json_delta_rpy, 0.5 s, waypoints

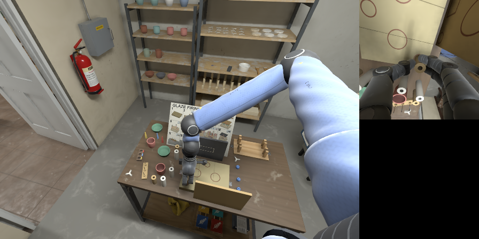R 527 -171 88, -5 4 -100, -94 33 6, 11, tips 0 -19 176, 15 7 177, -15 21 178. Base. Camera 137 -27 906, 71 -18 -68, -25 -97 0

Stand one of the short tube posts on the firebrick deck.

{"arm": {"position": {"x": 0.1, "y": -0.2, "z": 0.1}, "rotation": {"roll": 0.0, "pitch": 0.0, "yaw": -0.1}, "grip": 0.20, "thumb": {"thumb_x": 0.0, "thumb_y": -8.0, "thumb_z": 0.6}, "index": {"index_x": 0.0, "index_y": 18.0, "index_z": 0.9}, "middle": {"middle_x": 0.0, "middle_y": 7.7, "middle_z": 0.2}}, "base": {"forward": 0.0, "left": -0.4, "turn_left": 0.0}}
